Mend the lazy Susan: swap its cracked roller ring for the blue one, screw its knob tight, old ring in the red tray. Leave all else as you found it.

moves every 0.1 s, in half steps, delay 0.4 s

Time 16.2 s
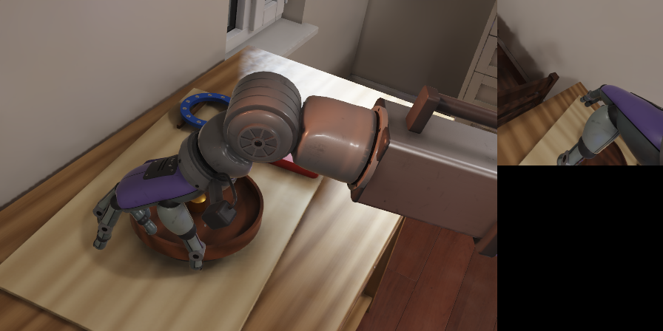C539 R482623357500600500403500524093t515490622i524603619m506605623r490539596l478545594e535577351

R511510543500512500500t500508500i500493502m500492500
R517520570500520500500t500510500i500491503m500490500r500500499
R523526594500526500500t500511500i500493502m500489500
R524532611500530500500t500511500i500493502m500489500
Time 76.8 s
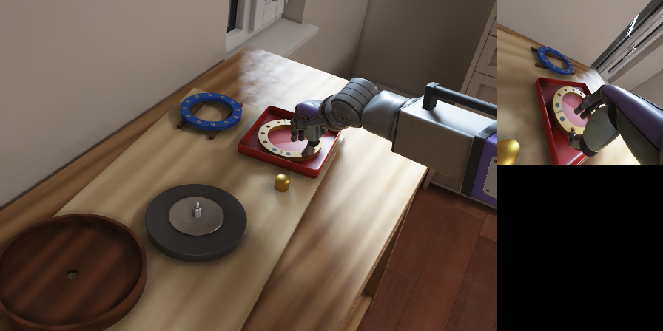C539 R543664476496599513472486595033t515522622i523570623m506570623r491531577l482531568e571614427

R391498550
R401496545l500500501
R426496535
R447496524
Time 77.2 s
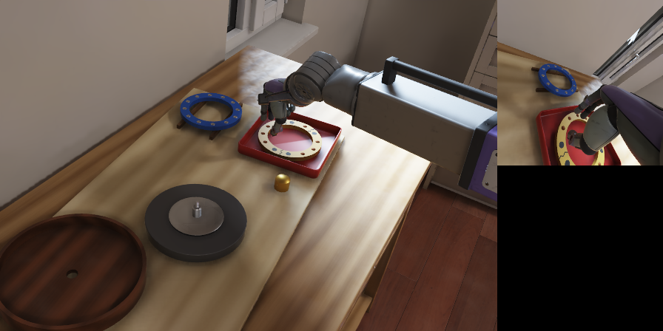C539 R522660486497599513472487595031t515525622i523571623m506570623r491531578l482532570e551612438

R475498510
hold
R502498499
hold
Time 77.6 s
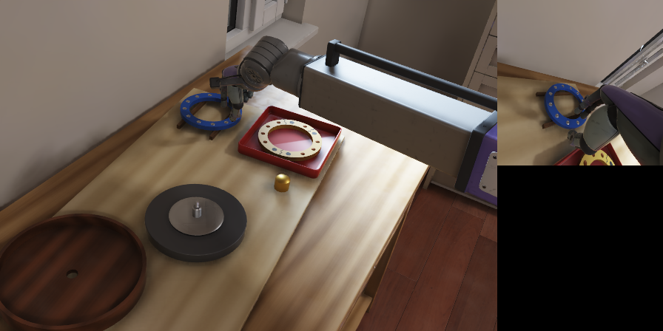C539 R504660494497599513472487595031t515525622i523571623m506570623r491531578l482532570e535612446

hold
R498514501
R496530501
R496542501
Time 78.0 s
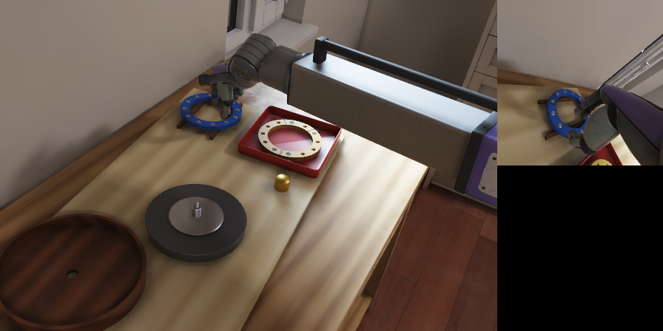C539 R502660495496599513472487595031t515525622i523571623m506570623r491531578l482532570e534612446

R497542500t500502500i500498500m500498500
R500534500t500505500i500494500m500495500
R500522500m500495500
R502512499t499504500i500494500m500495500
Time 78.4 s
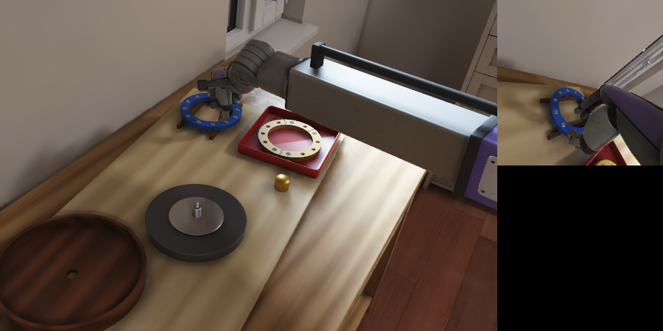C539 R501665495496599513472486595031t515525622i523571623m506570623r491531578l482532570e533617447

Rt499504500i500494499m500495500
Rt500499500i500495499m500495500
Ri500499500m500495500
Rt500502499i500501500m500499499
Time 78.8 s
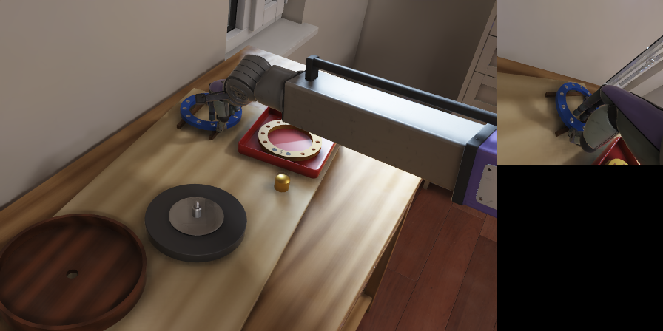C539 R501671496496599513472486595021t515529622i523565623m506565623r491531578l482532570e533622447

Rt501513496i500498499m500497498r500500498l500500499
Rt502521493i499492498m500493496r500499496l501499497
Rt503524491i498489497m500489495l502499496
Rt502521492r500499496l502500496
Rr500499496l502500496
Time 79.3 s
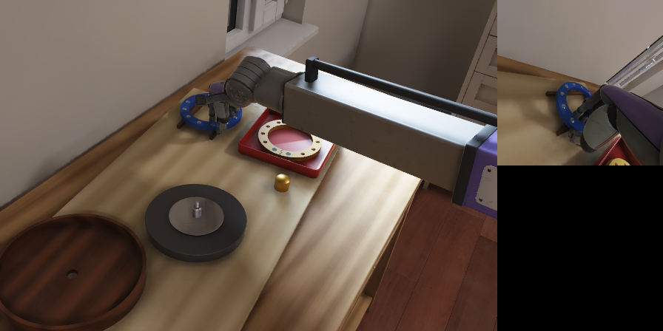C539 R501671496496599513472486595018t515528622i524563623m506562623r491531578l482532570e533622447

Rm499488495r500499496l501499496
Rr500499496l501499496
Rr500499496l500499496
R502496499r500499496
Rr500499496l500500498
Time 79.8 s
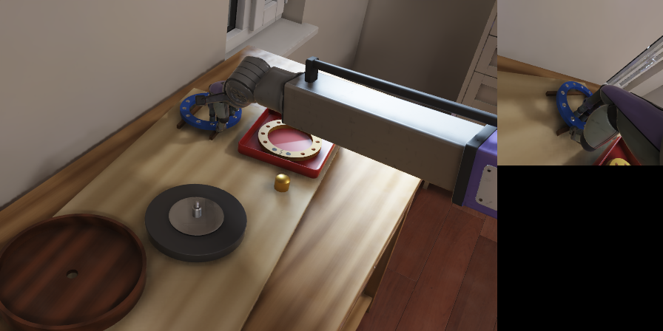C539 R501671496496599513472487595014t515532621i523562623m507562623r492530572l484531563e533622447

Rr500499496l500501498
R502496499
Rr500500496l500501498
hold
R502484499
R503462498
R504440489
R506424475501498502500
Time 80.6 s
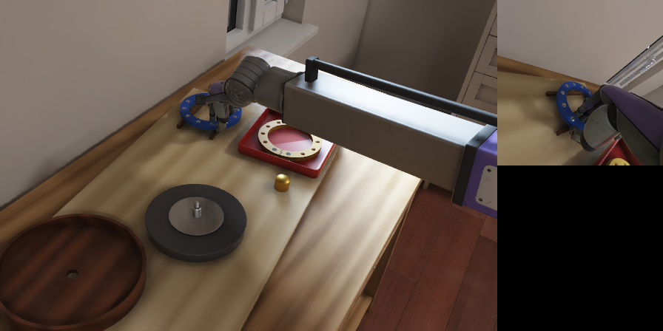C539 R501671496496599513472487595014t515532621i523562623m507562623r492528566l483531557e533622447

R506426452501484502500
R510446429500460500500
R514468408500444500500
R517486395500440500500
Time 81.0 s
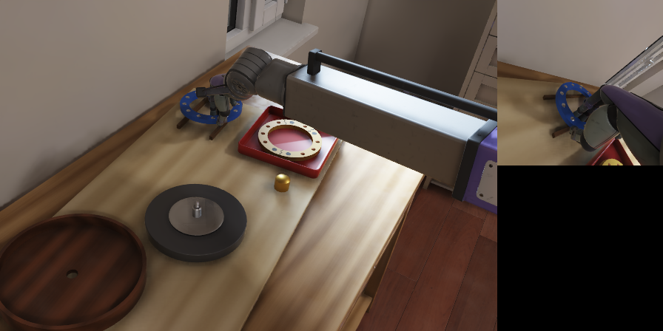C539 R501663494496599513472487595014t515532621i523562623m507562623r492528565l483531556e533613445

R516496391501440502500
R516502391500440500500
R516502388498440501500
R515502386498440501500
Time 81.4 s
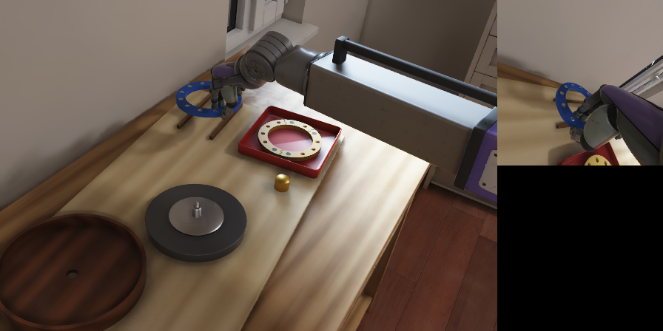C539 R503654479493599512447487584014t515532621i523562623m507562623r492528565l483531556e545607434

R515502386498440501500
R515502389498442501500
R514502392498442501500
R514504395497444500500
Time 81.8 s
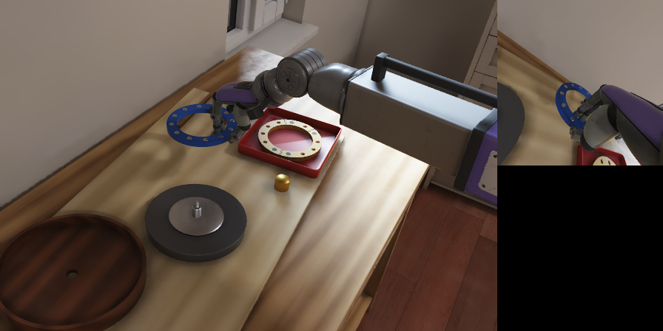C539 R505655457489599508418486555014t515532621i523562623m507562623r492528565l483531556e556607423

R512504409497452500500
R509502434497464502500
R506500459497478502500t501519493m498487494r500501498l501500501
hold
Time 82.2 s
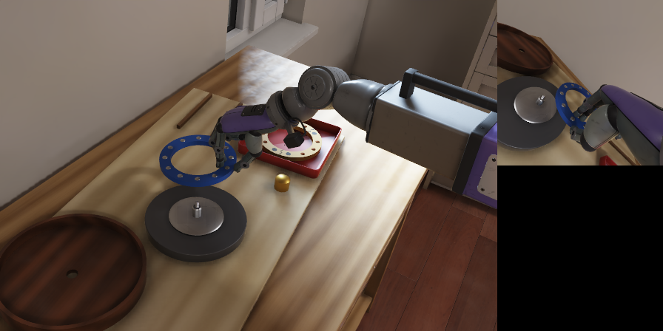C539 R508655435487599504403486519014t515532621i523562623m507562623r492528565l483531556e562608414

hold
hold
hold
hold
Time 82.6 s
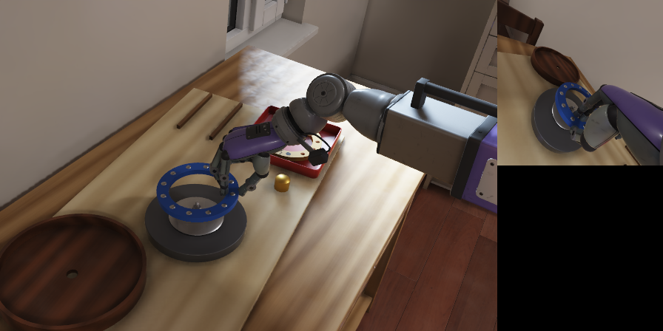C539 R509656423486599500401486498014t515532621i523562623m507562623r492529564l483531556e563608411

hold
R500500500
hold
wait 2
R503512500
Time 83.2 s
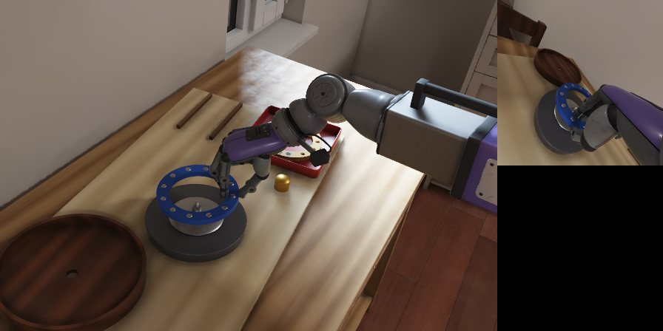C539 R509656423486599500401486498014t515532621i523562623m506562623r492529564l483531556e563608411

R501530502
R500542500
R500544500
R502534499
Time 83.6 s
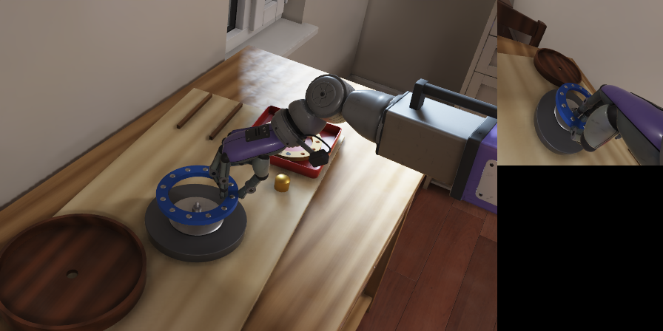C539 R509657423486599500401486498014t515532621i523562623m506562623r492529564l483531556e563609412

R503524500
R503514500
R502512499
R502506499
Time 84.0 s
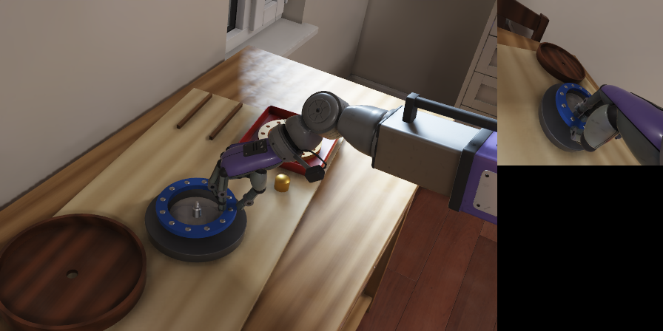C539 R509666423486599500401486498015t515532621i523562623m506562623r492529564l483531556e562616412

hold
hold
Rt500510497i500495499m500494498r500500499
Rt500499500i500499500m500499500r500499500l501500500
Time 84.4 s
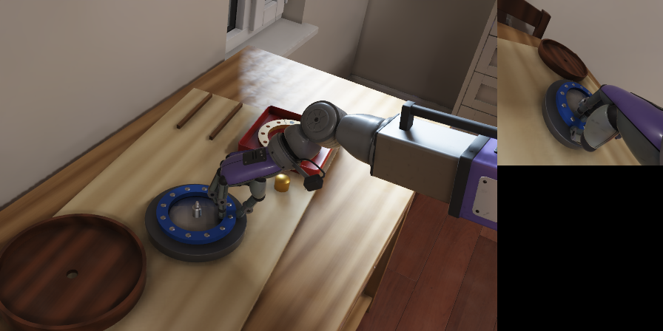C539 R509668423486599500401486498014t515532621i523562623m506562623r492529564l483531556e563619412

R500500500i500501500m500501500r499500500l500500499
Rr500500499l499500500
Rt500499500i500501500m500501500r500501500l500500501
Ri500501500m500501500l500500501
Rt500497500i500504500m500504500
Rt500496500i500503500m500505500
Ri500502500m500503500r500500499
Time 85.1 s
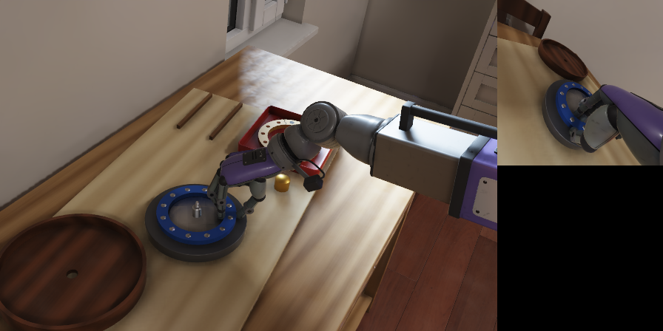C539 R509668423486599500401486498018t515530622i523564623m506563623r492529565l483531556e562619412

Rt500496500
R503488500t500496501i500499500m500499500
R503464500t500496501
R491446489500500503500t501502501i501499500m500498500r499502513l499501514
R470440468501500507500t501506499i500499500m500497499
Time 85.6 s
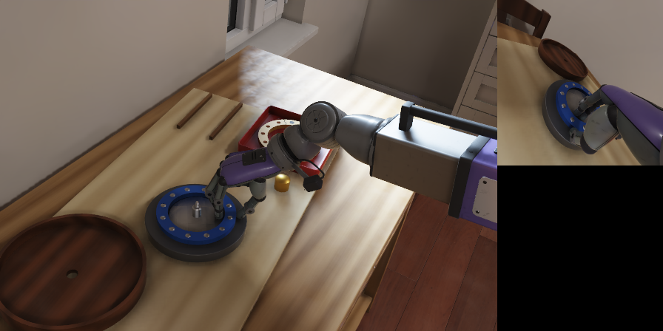C539 R509669423486599500401486498023t515528621i523566623m506567623r492529565l483531556e562619412

R447456442500500513500t500502500i501500500m500499500r499502511
R430476423499500518500t500501500m500499500
R417494410497500522500t501508498i500496499m500496499r500500499l501500500
R414500407499500524500t500501500i500501500m500501500r500501500l501500501
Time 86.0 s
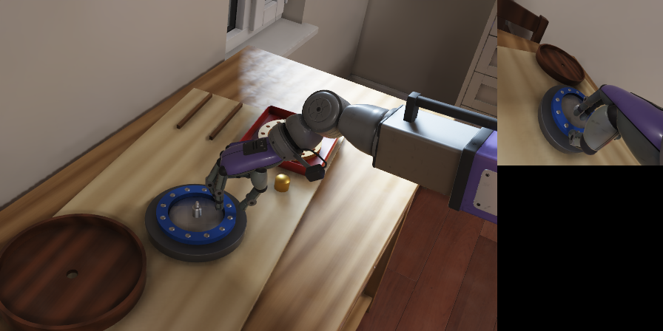C539 R506660420484599500401484498023t515528622i523565623m506565623r492530574l482531566e561612409

R417500410499500524500i500501500r500501500
R422502416500500523500r500500501
R438512434499500518500
R464524460
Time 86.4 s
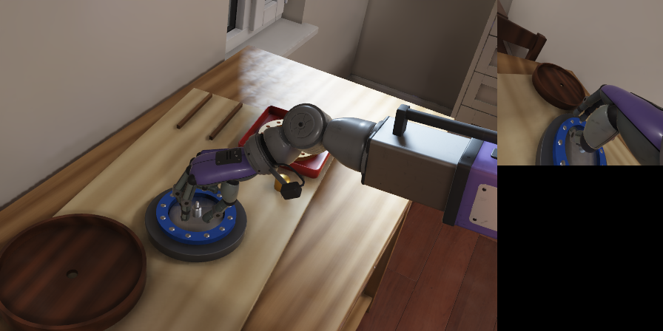C539 R490657404471596499404471498015t516533621i524563622m506563622r491531577l482532569e552614396

R488526484499500506500r500500499
R498514497
hold
R503500500
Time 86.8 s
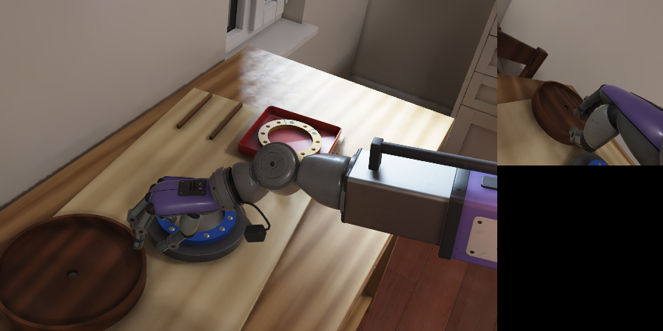C539 R477659391461592499408461498021t515530622i524566623m506566623r491532579l482532570e545620385

hold
R503502500
R500514500
R497530500
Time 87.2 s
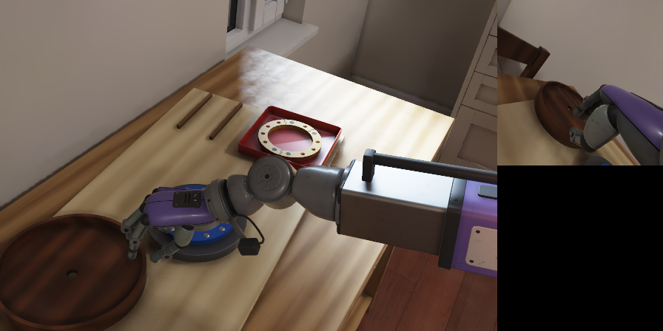C539 R476661390460591499409460498021t515530622i524566623m506566623r492532578l482532570e545622385

R497542500
R497542500t500501500m500499500
R500536500t500504500i500497500m500495500
R502524499
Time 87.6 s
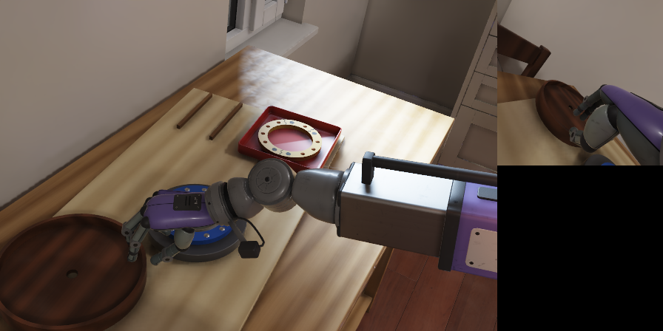C539 R476665390460591499409460498021t515530622i524566623m506566623r492532578l482532570e544625385

R503512500t500504500i500497500m500495500
Rt500504500i500497500m500495500
Ri500497499m500495500
Rt500503500i500497499m500495500
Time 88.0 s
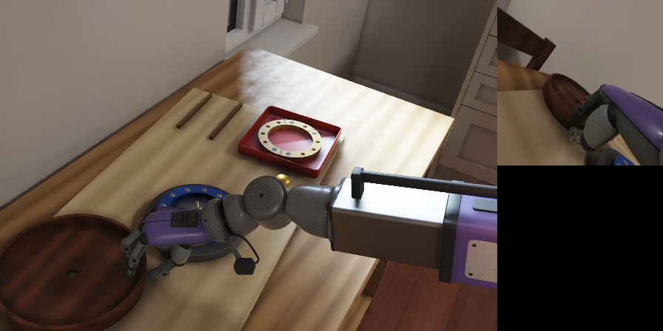C539 R476672390460591499409460498015t515532622i524564623m506562623r492532578l482532570e544631385

Rt500503500m500495500
Rt500499500m500495500
Ri500501501m501500500
hold
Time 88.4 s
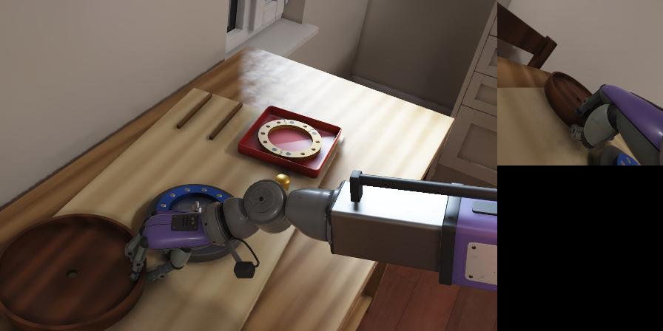C539 R476673390460591499409460498007t515536622i524560622m506556623r492532578l482532570e544632385

Rm500501499
Ri500498499
Ri500496499
Ri500497499
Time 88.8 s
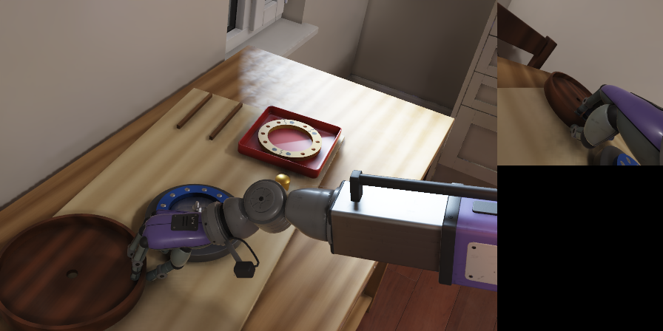C539 R476673390460591499409460498008t515535622i524560622m507555623r492532578l482532570e544632385

Ri500501500
hold
Ri500502501
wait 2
Ri500498500
Ri500495499
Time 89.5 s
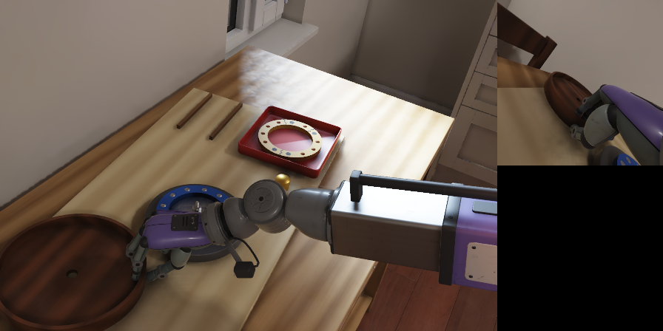C539 R476673390460591499409460498008t515535622i524559622m506556623r492532578l482532570e544632385

hold
Ri500495499
Rt502520492i498491497m499490495r500499498l500500499
Rt506538478i495481492m498480489r500499496l501499497
Rt509548462i493473486m498474482l502499496
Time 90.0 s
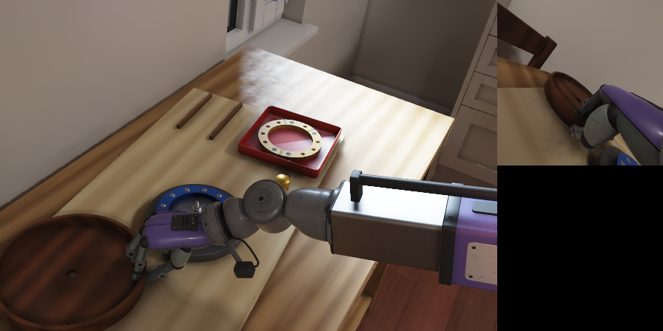C539 R476673390460591499409460498007t515535622i524557622m506556623r492532578l482532570e544632385

R503494500t509546464r500499496l502499496
R503482500t509548463i491474486m497473482r500499496l502500496
R501466502r500499496l501499496
R500446500t510547463i493474486m497472481r500499496l501499496
R503428500r500499496l501499496
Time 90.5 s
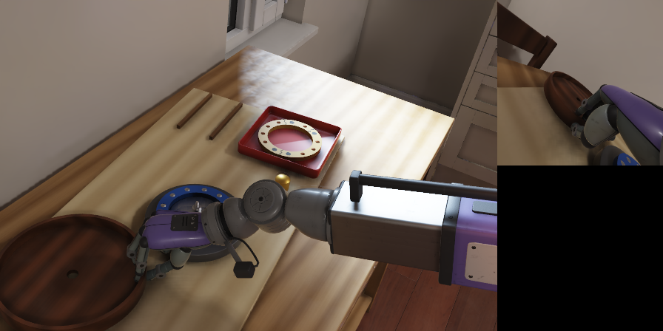C539 R476673390460592499408460498000t515539620i525553621m506553622r492531575l483531567e543631385

R507418502
R511418507r500499496
R521434514
R534452524m497472480r500499496l500501499
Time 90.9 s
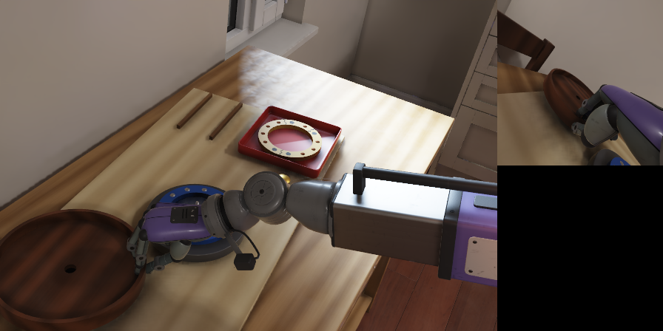C539 R476666390460592499408460498000t515539621i524553621m506553623r492530571l484530562e544624385

R551470536
R565484548
R580492557r500500497l500501499
R587496562500500503500
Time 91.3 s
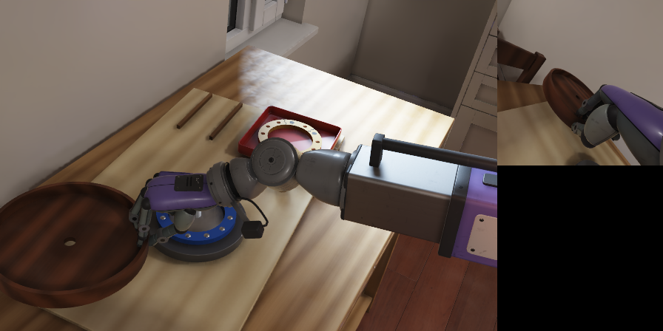C539 R478652392461592499408461498000t515539621i524553621m506553623r492529568l484529559e547613387

R589496562
R589498565
R588498563m497472479r500501498
R585498563
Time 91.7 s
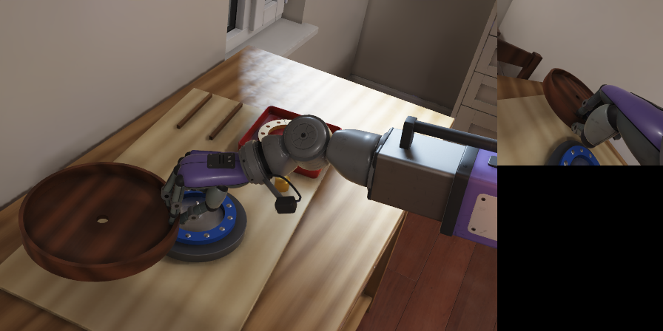C539 R492649402460592499408460498000t515539621i524553621m506553623r492528566l483531557e561612395

R576498555
R564500546
R546508533
R533518522
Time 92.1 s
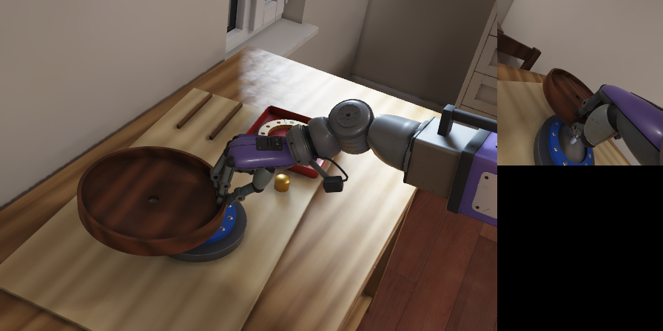C539 R509649414460591499409460498000t515539621i524553621m506553623r492529565l483531556e576612404

R517524512
R507522505
R503512500
R502504499
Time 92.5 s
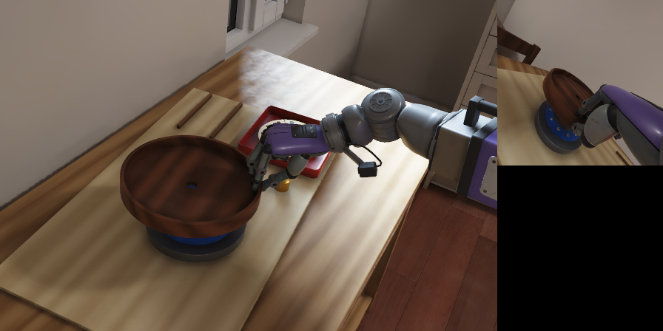C539 R521651422460591499409460498000t515539621i524553621m506553623r492529564l483531556e584613409

R502498499
R500496500500500503500
hold
hold
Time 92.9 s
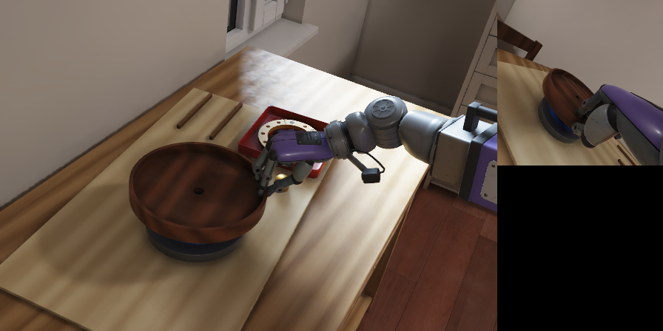C539 R522655423460592499408460498000t515539621i524553621m506553623r492529564l483531556e585616410

R498508504502500499500
R496518508505500496500m497471478r499500498
R495522507505500496500
R497520502503500498500
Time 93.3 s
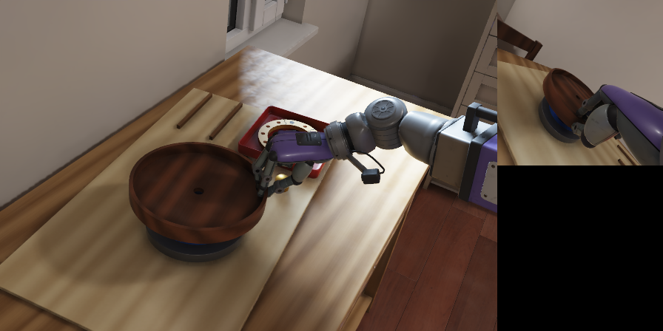C539 R522655423460592499408460498000t515539621i524553621m506553623r492529564l483531556e585616410

R500518500
R503518500
R503514500
R502512499
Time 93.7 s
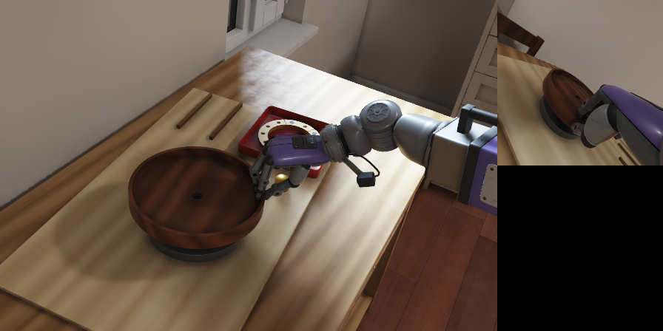C539 R521659425463593501407463497000t515539621i524553621m506553623r492529564l483531556e583618411

R500510500
R500510500
Rt511547463i493475487
R502502499
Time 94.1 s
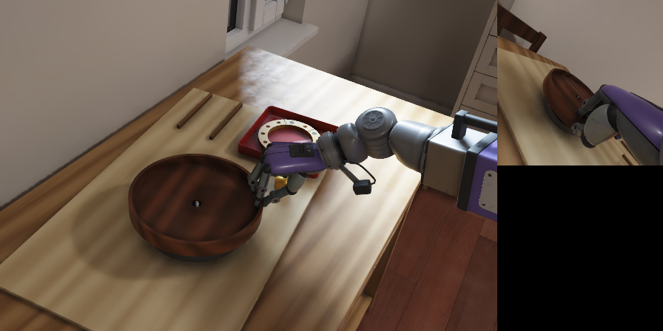C539 R522663425463593502407464497000t515539621i524553621m506553623r492529564l483531556e583621411

hold
hold
hold
R500498500500500500500t505528486i496487495m498484491r500500499
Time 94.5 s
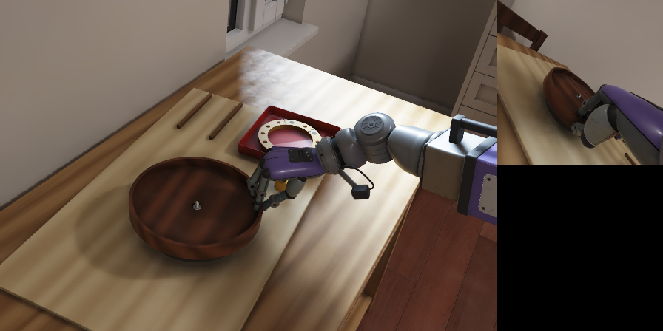C539 R521665425463593502407463497000t515539621i524553621m506553623r492529564l483531556e583623411

Rt500499500i500499500m500499500r500499500l501500500
Ri501500500m500501500r499500500l499500500
Ri502501500r500500499l499500500
Rt500500499m499501499r500501500l500500501
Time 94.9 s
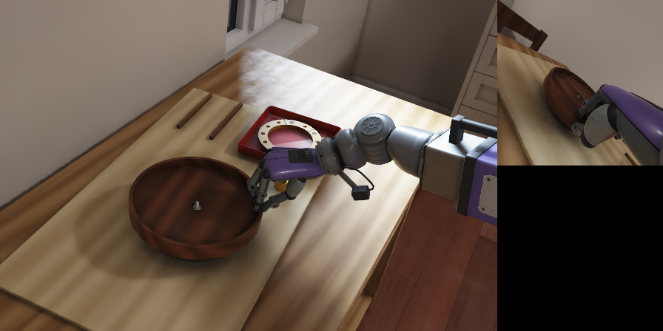C539 R522665425464593502407464497000t515538621i523553621m506553623r492529564l483531556e583623411

Ri499501500l501500500
Rt501497499i500504501m500505499r500500501l501500501
Rt501494500i500509502m500509500r500501506l500500506
Rt501494501i500509502m500507500r500501507l500499507
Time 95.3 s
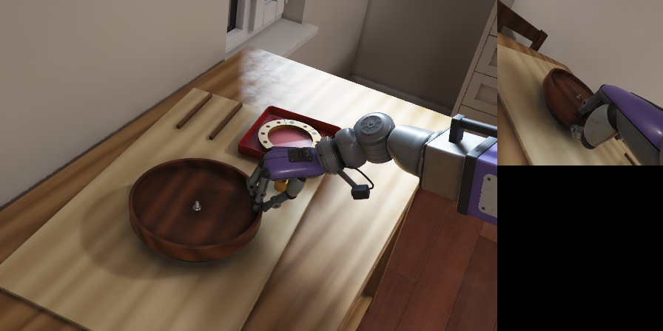C539 R521664425464593502407464497004t515536621i524555621m506555623r492529564l482531556e583622411

Rt500498502i499505501r500501505l500501510
R502488499t500501501i499500500r500501503l500501504
R502466499r499501503l500501503
R507452515501500494500t500497500i500503500m500504501r499501503l500501502
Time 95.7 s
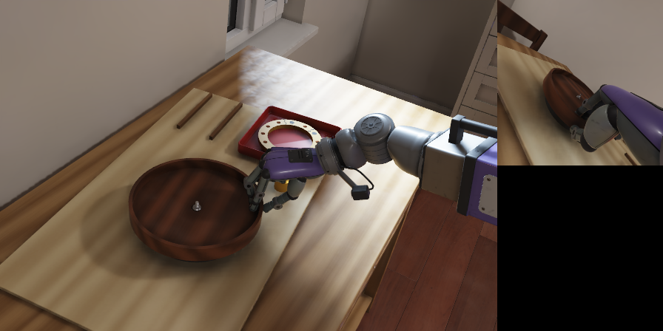C539 R521665425463593502407463497016t515531621i524563623m506562622r492529570l482531561e583623411

R516452543499500483500t500493500i500507500m500508500r499501503
R530466573498500471500t500490500i500511500m500511500r500501503l500501502
R540482596499500463500t500491500i500509500m500509500l500501502
R542498602499500460500r500500502l500501502
